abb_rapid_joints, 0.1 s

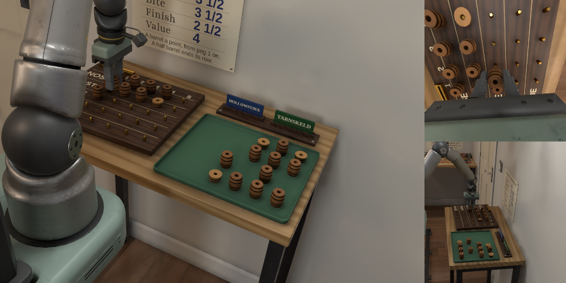R joints -15 29 11 112 -8 40 -61, 471 194 946, 0 0 -100, -100 -5 0, 28. Torso joints 558. Base. Camera -352 -443 1526, 75 31 -59, 44 -89 9
MoveAbsJ [-15.4,28.9,11.0,112.1,-8.4,39.6,-61.2], vmax, fine, tool0;
g_MoveTo 27.8;
Set_torso [557.6];
Set_base [0.0,0.0,0.0];

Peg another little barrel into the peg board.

MoveAbsJ [-15.5,29.9,10.8,112.2,-8.7,38.6,-61.0], vmax, fine, tool0;
g_MoveTo 0.0;
Set_base [0.0,0.3,0.0];
